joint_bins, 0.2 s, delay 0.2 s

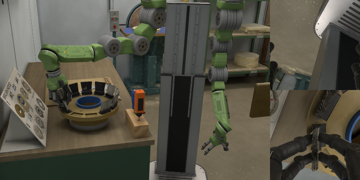R joints 49 36 47 15 125 138 -61, 425 -605 996, -15 12 -98, -74 65 19, 2, tips 18 -7 144, 18 11 145, -18 10 145, -18 -7 144. L joints 7 -26 20 53 148 94 -98, 89 214 595, -53 0 -85, 36 -90 -23, 126, tips 18 74 147, 18 -74 147, -18 -74 147, -18 74 147. Torso joints 780. Base. Camera 1659 -150 1577, -92 -8 -37, -9 100 2

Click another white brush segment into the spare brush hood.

128 129 126 128 129 127 128 7 128 122 130 128 139 132 128 139 132 128 118 132 127 128 128 128 128 128 129 255 128 128 128 128 128 128 128 128 128 128 128 128 128 128 128 128
